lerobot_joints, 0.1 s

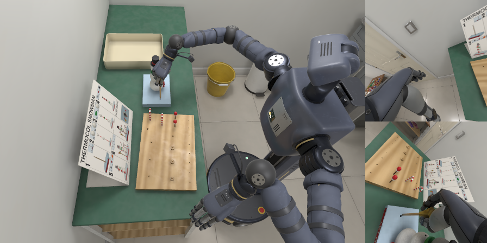R joints 62 69 -59 92 -83 59 130, 573 -366 171, 22 -12 -97, 49 87 0, 13, tips 15 31 124, 24 58 126, 6 59 125, -11 42 56, -22 42 51. L joints 96 69 -65 124 73 -105 70, 462 316 349, 0 0 -100, -92 -38 0, 96, tips 15 12 123, 21 -106 124, 4 -106 125, -13 -107 122, -28 -104 102. Torso joints 691. Base. Camera 619 469 1090, -12 -53 -84, -99 11 7
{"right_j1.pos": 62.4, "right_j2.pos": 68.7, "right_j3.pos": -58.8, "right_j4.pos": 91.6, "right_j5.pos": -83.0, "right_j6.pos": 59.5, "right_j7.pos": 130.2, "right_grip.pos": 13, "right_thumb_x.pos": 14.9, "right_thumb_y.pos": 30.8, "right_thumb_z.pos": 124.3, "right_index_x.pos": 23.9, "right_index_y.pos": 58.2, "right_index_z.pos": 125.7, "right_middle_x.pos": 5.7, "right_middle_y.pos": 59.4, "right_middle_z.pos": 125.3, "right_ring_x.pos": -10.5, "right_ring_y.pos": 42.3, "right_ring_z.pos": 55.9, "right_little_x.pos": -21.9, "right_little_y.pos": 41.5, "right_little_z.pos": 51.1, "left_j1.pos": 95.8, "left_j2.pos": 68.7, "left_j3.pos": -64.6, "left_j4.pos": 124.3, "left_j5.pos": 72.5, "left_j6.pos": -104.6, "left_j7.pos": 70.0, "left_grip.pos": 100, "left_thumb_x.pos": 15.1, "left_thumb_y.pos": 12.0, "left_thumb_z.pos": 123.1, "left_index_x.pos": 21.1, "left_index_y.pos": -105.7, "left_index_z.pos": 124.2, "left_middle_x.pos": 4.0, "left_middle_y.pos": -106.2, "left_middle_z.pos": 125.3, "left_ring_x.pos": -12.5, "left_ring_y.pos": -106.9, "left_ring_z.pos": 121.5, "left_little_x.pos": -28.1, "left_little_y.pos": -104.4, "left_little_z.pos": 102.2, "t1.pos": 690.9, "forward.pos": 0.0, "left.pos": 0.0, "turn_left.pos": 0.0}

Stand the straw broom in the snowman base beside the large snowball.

{"right_j1.pos": 61.8, "right_j2.pos": 68.9, "right_j3.pos": -59.3, "right_j4.pos": 92.8, "right_j5.pos": -84.9, "right_j6.pos": 58.4, "right_j7.pos": 131.0, "right_grip.pos": 0, "right_thumb_x.pos": 16.1, "right_thumb_y.pos": 41.0, "right_thumb_z.pos": 121.4, "right_index_x.pos": 22.2, "right_index_y.pos": 51.7, "right_index_z.pos": 123.0, "right_middle_x.pos": 6.0, "right_middle_y.pos": 55.4, "right_middle_z.pos": 123.7, "right_ring_x.pos": -10.6, "right_ring_y.pos": 42.1, "right_ring_z.pos": 55.9, "right_little_x.pos": -21.5, "right_little_y.pos": 41.5, "right_little_z.pos": 51.1, "left_j1.pos": 95.8, "left_j2.pos": 68.7, "left_j3.pos": -64.6, "left_j4.pos": 124.4, "left_j5.pos": 72.5, "left_j6.pos": -104.6, "left_j7.pos": 70.0, "left_grip.pos": 100, "left_thumb_x.pos": 15.1, "left_thumb_y.pos": 12.0, "left_thumb_z.pos": 123.1, "left_index_x.pos": 21.1, "left_index_y.pos": -105.7, "left_index_z.pos": 124.2, "left_middle_x.pos": 4.0, "left_middle_y.pos": -106.2, "left_middle_z.pos": 125.3, "left_ring_x.pos": -12.5, "left_ring_y.pos": -106.9, "left_ring_z.pos": 121.5, "left_little_x.pos": -28.1, "left_little_y.pos": -104.4, "left_little_z.pos": 102.2, "t1.pos": 690.9, "forward.pos": 0.0, "left.pos": -0.1, "turn_left.pos": 0.0}
